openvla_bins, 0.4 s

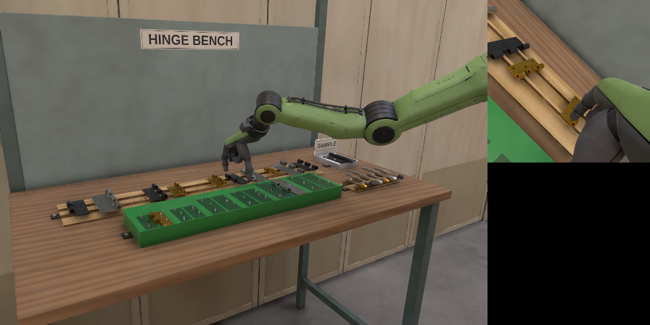R -19 25 1100, 0 95 32, -68 -23 69, 58, tips 15 -3 124, 15 96 125, 6 43 74, -10 40 66. Base. Camera 431, 2 -96 -29

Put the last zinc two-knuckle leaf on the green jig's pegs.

126 128 128 127 126 127 153 128 128 128 128 128 128 128 128 128 128 128 128 128 128 128
